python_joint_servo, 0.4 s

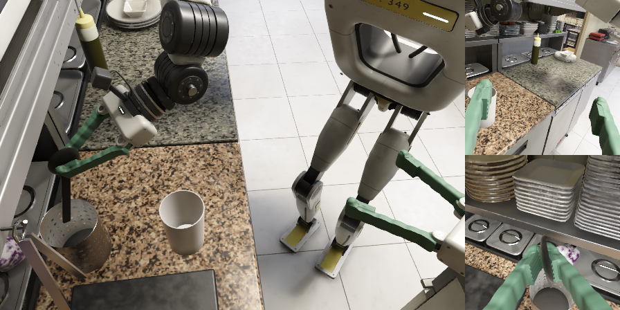R joints 137 20 -117 88 -69 -43 -13, 818 -273 319, 84 -33 -44, -29 -94 15, 0. L joints 95 57 -62 100 -40 53 -118, 533 154 353, -15 -98 -16, -99 16 0, 124. Torso joints 480. Camera 944 183 816, -51 -39 -77, -63 77 2
right.servo_j([2.393, 0.352, -2.043, 1.534, -1.202, -0.751, -0.220])
right.gripper.move(0.000)
left.servo_j([1.650, 0.993, -1.091, 1.752, -0.698, 0.919, -2.067])
left.gripper.move(0.124)
torso.move(0.480)

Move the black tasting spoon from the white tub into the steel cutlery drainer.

right.servo_j([2.345, 0.367, -2.057, 1.531, -1.154, -0.777, -0.233])
left.servo_j([1.651, 0.992, -1.091, 1.751, -0.699, 0.918, -2.067])
